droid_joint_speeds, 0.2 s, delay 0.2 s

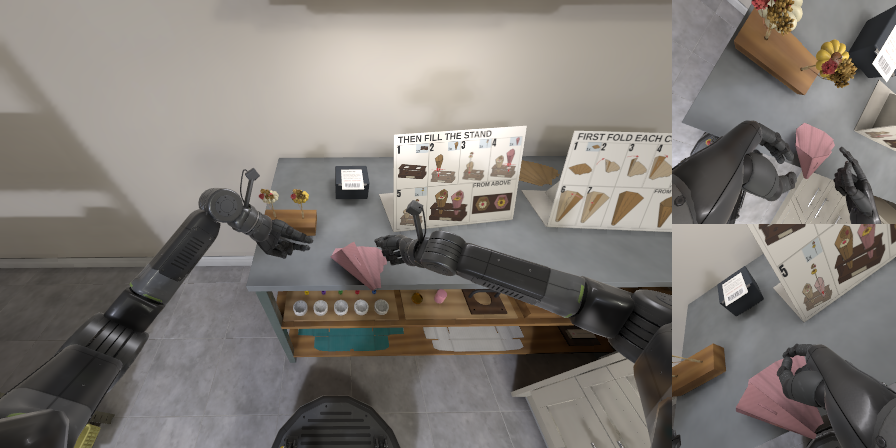R joints 50 49 -75 108 37 -46 128, 481 -99 73, 14 81 -57, 74 -47 -48, 0, tips 33 78 94, 29 109 121, 5 40 64, -10 38 58, -22 38 55. L joints 36 29 -33 93 72 -83 104, 474 73 125, -16 -94 -31, -36 -24 90, 17, tips 15 -29 124, 24 -59 125, 6 -64 125, -9 -40 66, -21 -39 59. Torso joints 387. Base. Head 0 47. Camera 72 0 628, 68 0 -73, 0 -100 0

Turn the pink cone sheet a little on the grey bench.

[0.00, 0.00, 0.00, 0.00, 0.00, 0.00, 0.00, 1.00, 0.000, 0.000, 0.000, 0.000, 0.000, 0.000, 0.000, 0.000, 0.000, 0.000, 0.000, 0.000, 0.000, 0.000, 0.000, 0.48, -0.41, -0.42, -0.52, -0.38, -0.16, -0.22, 0.96, 0.000, -0.012, 0.000, 0.000, 0.017, 0.000, 0.000, 0.016, 0.000, 0.000, 0.000, 0.000, 0.000, 0.000, 0.000, 0.000, 0.000, 0.000, 0.00, 0.00, 0.00]
